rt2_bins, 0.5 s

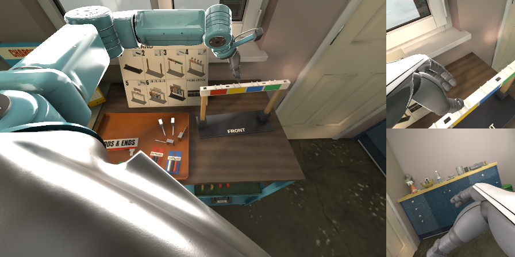R 232 -493 100, 93 16 -34, 25 -93 25, 96, tips 15 -12 123, 21 106 124, 4 106 125. L 581 209 262, 14 -42 -89, -83 -55 13, 30, tips 15 -25 124, 21 -69 126, 4 -70 125. Base. Head 38 55. Camera 108 44 603, 45 35 -82, 62 -79 0

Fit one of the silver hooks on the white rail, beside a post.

0 128 128 128 128 128 128 0 128 128 128 128 128 128 128 128 128 121 173 115 97 152 67 133 128 135 128 128 122 128 128 122 128 128 128 128 128 128
